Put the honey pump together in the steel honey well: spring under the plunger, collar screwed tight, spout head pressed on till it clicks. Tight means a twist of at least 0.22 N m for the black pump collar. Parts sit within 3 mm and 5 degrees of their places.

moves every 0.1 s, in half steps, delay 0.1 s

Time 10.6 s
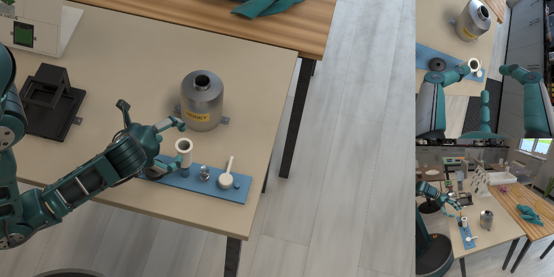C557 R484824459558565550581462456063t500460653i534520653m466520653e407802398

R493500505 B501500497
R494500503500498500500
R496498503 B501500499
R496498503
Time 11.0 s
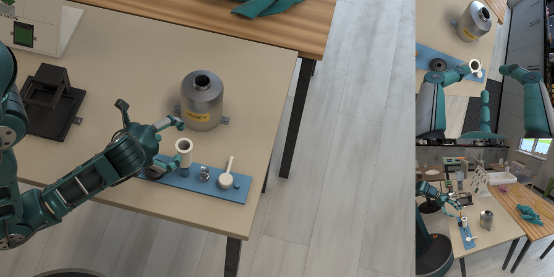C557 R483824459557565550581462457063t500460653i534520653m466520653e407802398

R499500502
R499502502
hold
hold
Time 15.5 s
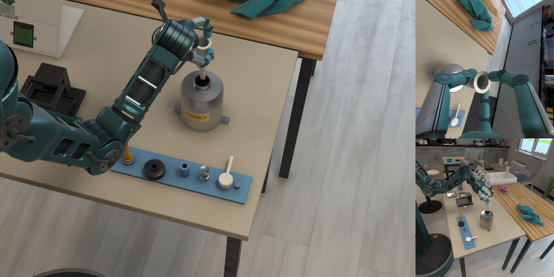C557 R501805516551565556586462466029t500474652i514508649m477513652e448792434

hold
R503518499
R503536499
R501554498
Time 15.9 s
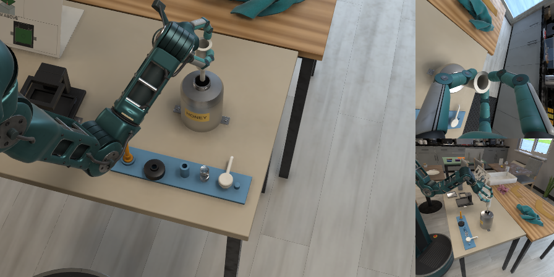C557 R501807516551565556586462466029t500474652i514508649m477513652e447792434

R501560498
R499552497
R499540497
R500536500
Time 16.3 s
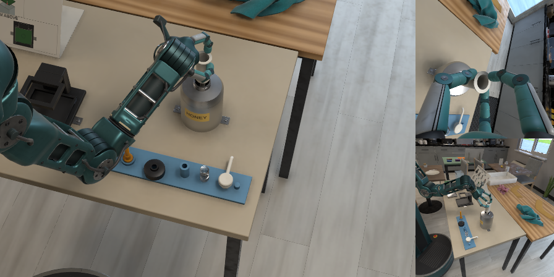C557 R501818516551565556586462466029t500474652i514508649m477513652e445794431

R500540500
R500550500
R500558500
R501550498
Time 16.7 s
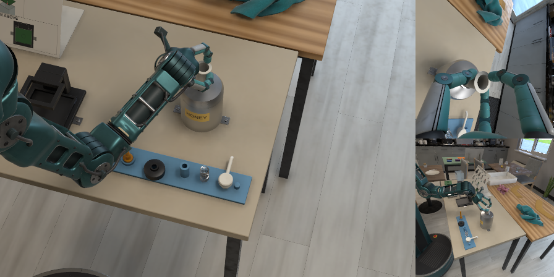C557 R501829516551565556586462466029t500475652i514508649m477513652e443795429

R501534498
R501518498
hold
hold
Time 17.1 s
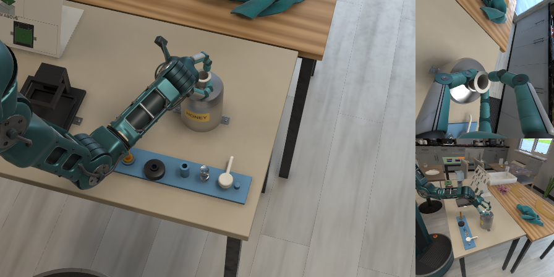C557 R501835516551565557586462466029t500474652i514508649m477513652e443795429

hold
R503500499502500501500t500504498m505497498
R503500499502502501500t500501500m500500501
R501500498500500500500t500499500i501501500m499501500
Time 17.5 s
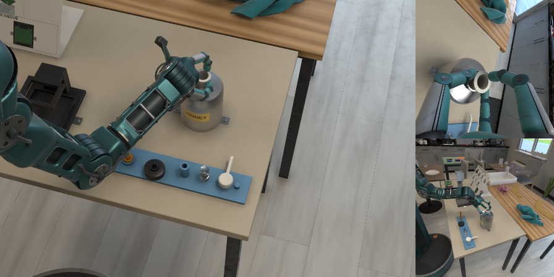C557 R501835516551565557586463466029t500473652i514508649m477513652e443795428

R500500500498498499500t500499500i502501500m498501500
Rt500498499i503502500m498501499
Rt500498500m497501500
Rt500492500i511506502m493504500
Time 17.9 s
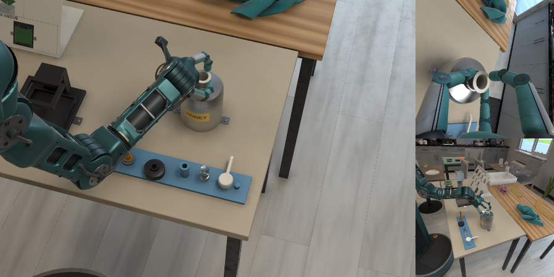C557 R501835516551565557586462466034t500471652i516509649m475514652e443795429

R499498497t500492500i513508503m493504500
R493490487t500492500i513507503
R486484472500504500500t500497500i508505502
R478486449501514498500t500500499
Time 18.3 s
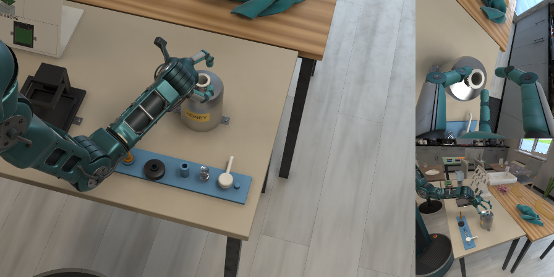C557 R501834514551565557586462466055t500462653i528516652m468518652e442796428

R474492428501524498500t500501500i502501501
R472504415501530498500
R476518408501534498500i501501500
R481530407500534500500
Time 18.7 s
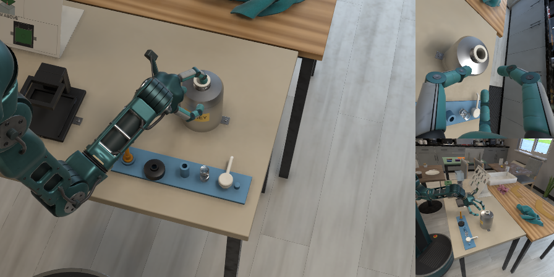C557 R496833500560564548579461453057t500463652i531518653m468519652e431801416

R485536409500532500500
R487544413501532498500
R490548416499534497500
R492550429499534497500
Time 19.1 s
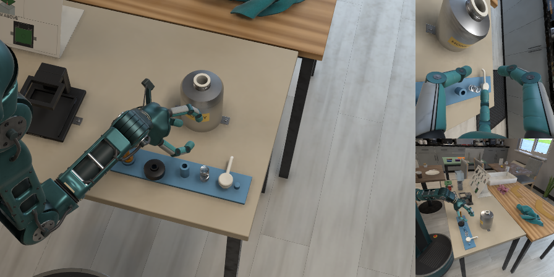C557 R492842477571564530563462433057t500463653i532518652m468519652e418803402

R497550443501534498500
R502542464501530498500
R502532480500524500500
R502518492500512500500
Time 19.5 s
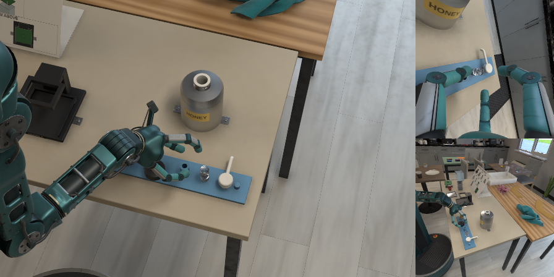C557 R492852466577563512545461419057t500463653i532518652m468519652e412802395

hold
hold
hold
R514510499
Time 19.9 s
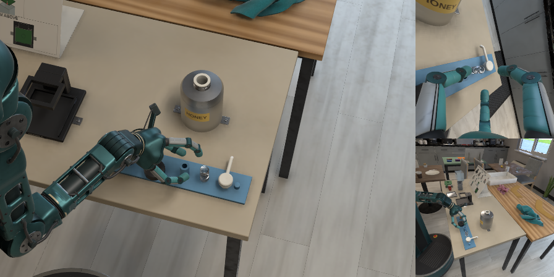C557 R492853465577563510542461418057t500463653i532518652m468519652e412802395

R530524500
R543534501500502500500
R549540502
R541536500
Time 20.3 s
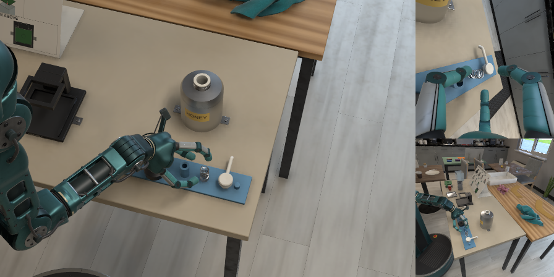C557 R499859465577563509542461418057t500463653i532518652m468519652e415802399

R528524499
R513512501
hold
hold
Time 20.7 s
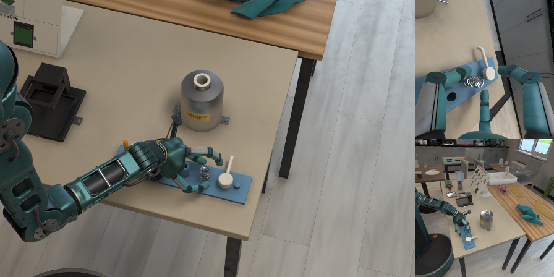C557 R505864465577563509542461418057t500463653i532518652m468519652e419803403

R496500503t500503500i498499500m502499500
R493500505t500509500i493496500m507496500
Rt500512500i490494500m510494500
Rt500512500i490494500m510494500
Rt500512500i490494500m510494500
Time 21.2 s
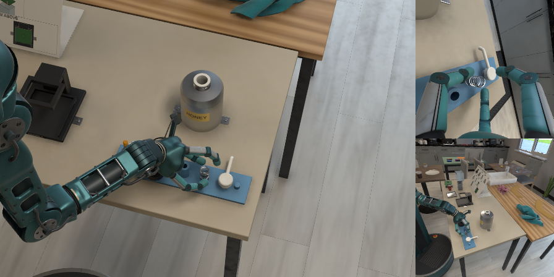C557 R504864466577563509542461418045t500471653i527516652m473516652e419803403

Rt500505500i494497500m509495500
Rt500505500i496498500m505497500
Rt500502499m501499499
Rt500506497i495497497m504498497
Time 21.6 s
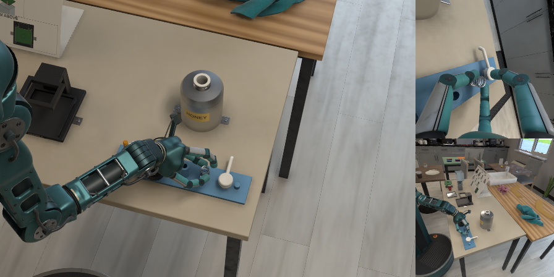C557 R504864466577563509542461418025t500479653i518510652m482511653e419803403

R500498500m505497497
R500484500t500505498m506496497
R499466502500498500500i498499500
R500440509500496500500
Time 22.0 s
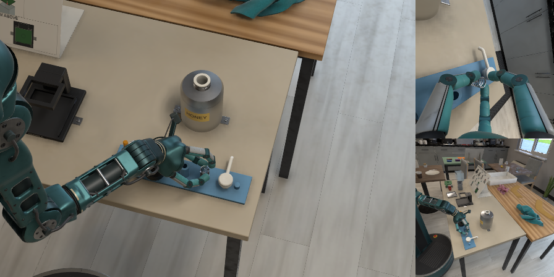C557 R504862466577563509542461418020t500482652i514508650m481511652e419803403

R500422516500494500500
R499416531500492500500
R498416545500492500500
R498422561500492500500
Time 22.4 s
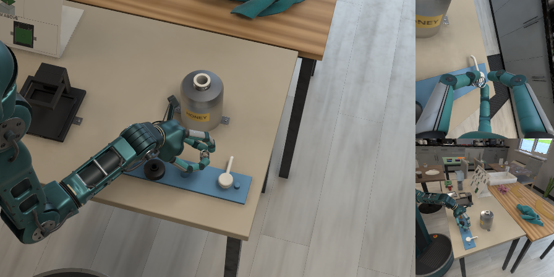C557 R503847470577563513545461420020t500482652i513507650m482511652e419803403

R498432572500490500500
R498444581500490500500
R497452588500492500500
R497464592500492500500
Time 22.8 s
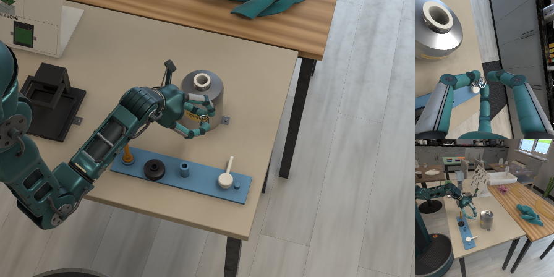C557 R503832485576563519551461423020t500482652i513507650m482511652e426802411

R495474596500492500500
R497484592499492502500
R497492583
R497498563
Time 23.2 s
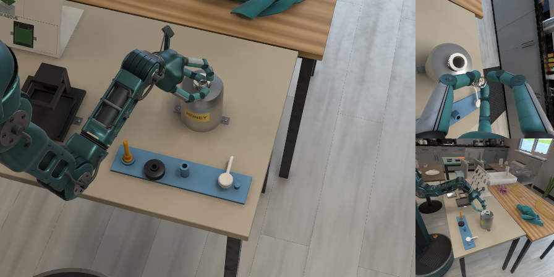C557 R502826503575563522554461426020t500482652i513507650m482511652e434798426

R498500540
R498500520
hold
hold
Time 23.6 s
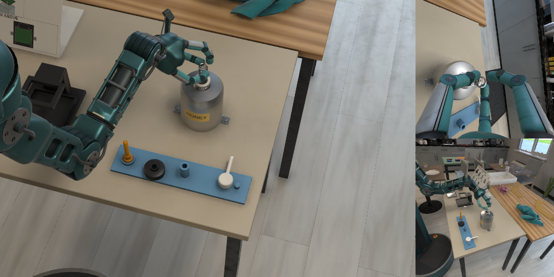C557 R502825515574563522555461426020t500482652i513507650m482511652e437795433

hold
hold
R498512499
R498526499
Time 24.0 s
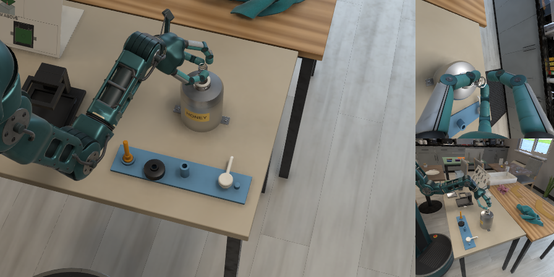C557 R501825516574563523556461427020t500482652i513507650m482511652e436795433

R498532499
R498532499501498498500
R498530499
R500526500500500500500
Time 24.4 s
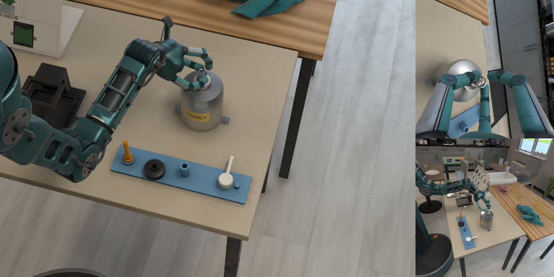C557 R501832515574563523556461427020t500482652i513507650m482511652e436796432

R500516500
hold
hold
R500500500502502501500t500503499m505498498
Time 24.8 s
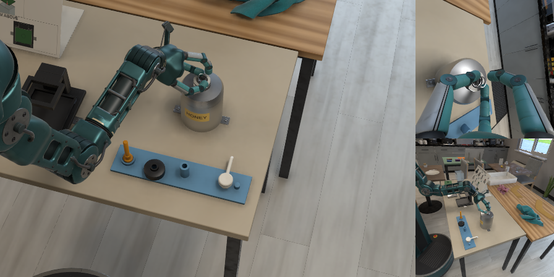C557 R501835515574563523556461427020t500482652i513507650m482511652e436796432

Rt500501500m502499500
Rt500499500m499500500
R500500500498498499500t500499500i501501500m499501500
Rt500498500i502501500m498501500
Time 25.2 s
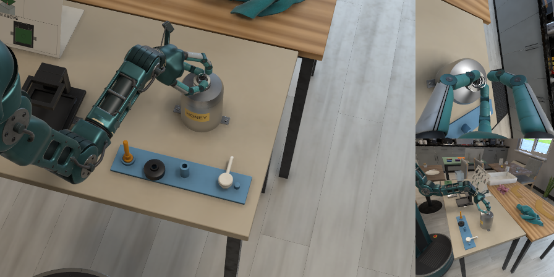C557 R501835515574563523555462426020t500481653i513507650m481511652e435796432

R498500499t500498500i503502500m497502500
R487492490500498500500t500493500i507504501m494503500
R471482479499494502500t500492500i508504501m493504500
R455478466499484502500t500494500i507504502m497502500
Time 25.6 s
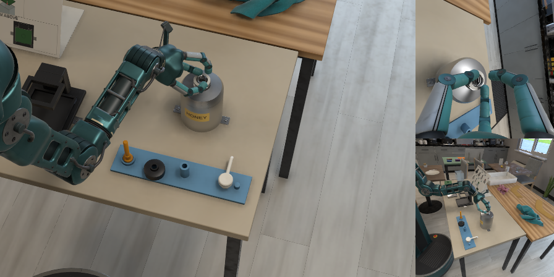C557 R500835515574563523556461427027t500478652i516509651m478512652e435797431

R444480453500474500500t500498500m500500501
R439488441500468500500i503502501m502499500
R439494436499464502500
R438500431497462501500
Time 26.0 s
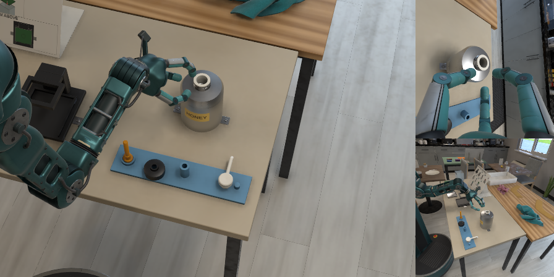C557 R488831505568563536568461438038t500472652i522513652m475514653e428801418

R436506430497462501500
R434512429497464501500
R435516427499464502500
R439518429499462502500
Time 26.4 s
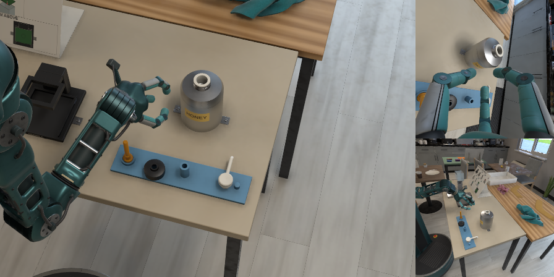C557 R473832490555565553583461461038t500472652i524514652m476514652e418803402

R445520435497462501500
R450524442497464501500
R455528450497464501500
R465528460499464502500
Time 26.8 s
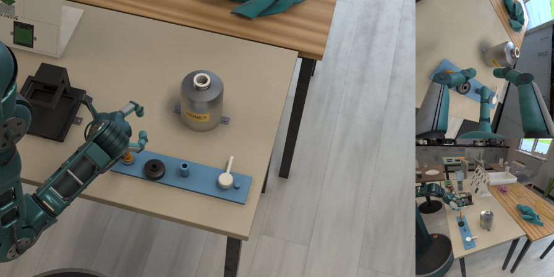C557 R462835478540566564591462483038t500472652i524514652m476514652e407801392

R473528471499464502500
R483526481497466501500
R491522491497472501500
R497512496497484501500
